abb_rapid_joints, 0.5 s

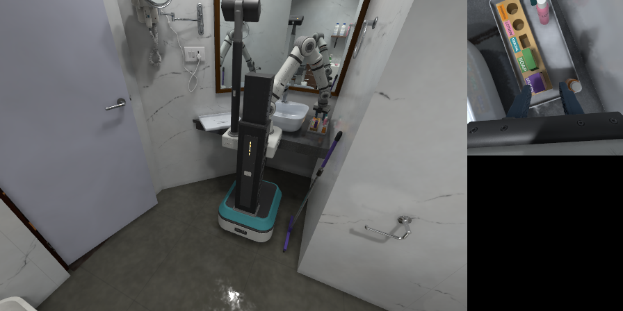R joints 49 25 119 36 21 -61, 432 -360 853, 35 -8 -93, -34 -94 -4, 44. Torso joints 427. Base. Camera -1141 -257 1434, 77 30 -56, 38 -93 3
MoveAbsJ [49.4,25.4,119.4,35.7,21.4,-61.1], vmax, fine, tool0;
g_MoveTo 43.9;
Set_torso [426.7];
Set_base [0.0,0.0,0.0];

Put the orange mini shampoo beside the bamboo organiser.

MoveAbsJ [48.3,26.8,116.2,15.1,22.4,-19.5], vmax, fine, tool0;
